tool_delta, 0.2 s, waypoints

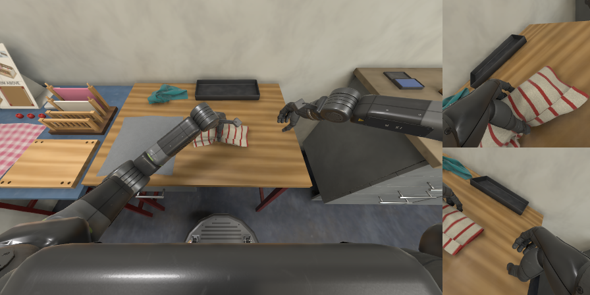R 253 460 408, -21 98 -2, -9 0 100, 33, tips 15 23 124, 21 71 126, 4 71 126, -13 71 121, -28 72 109. L -2 533 430, 7 100 0, -22 2 -97, 47, tips 16 -4 127, 21 -86 126, 4 -45 125, -12 -63 122, -29 -106 101. Base. Head 0 54. Camera 1357, 0 84 54, 100 0 0

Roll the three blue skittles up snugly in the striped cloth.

R500500500500500500499t500500500i500500500m500500500r500500500l500500500 L500501502500500500505t499502500i500495500m499487503r500489502l500500500 B500500500
